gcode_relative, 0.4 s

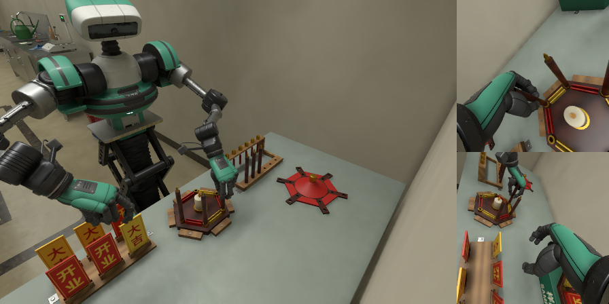R 541 -322 240, 0 1 -100, 56 83 1, 52, tips 15 13 124, 24 80 125, 6 81 125, -10 40 66, -22 39 59. L 579 15 108, 2 0 -100, -98 22 -2, 7, tips 15 -36 124, 23 -56 125, 6 -59 125, -10 -43 56, -22 -42 51. Base. Camera 1018 -415 689, -57 61 -55, 73 68 -1

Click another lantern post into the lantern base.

T2 G91 G1 X-0.1 Y0.1 Z-22.8 A0.0 B0.0 C0.0 S0.0
